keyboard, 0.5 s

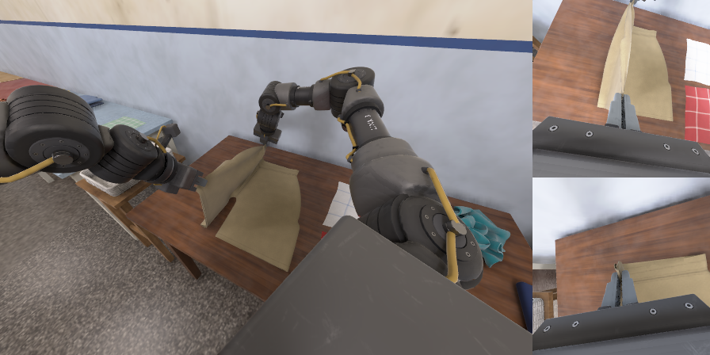R 0 457 730, -5 85 52, 91 25 -32, 6. L -179 340 348, 27 81 52, 89 0 -45, 3. Base. Head -43 43. Camera 722, 0 68 73, 100 0 0

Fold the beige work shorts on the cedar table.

R> d31 f14 s16 i5 q3 j4 x1 L> d53 f18 s27 i1 l1 z2
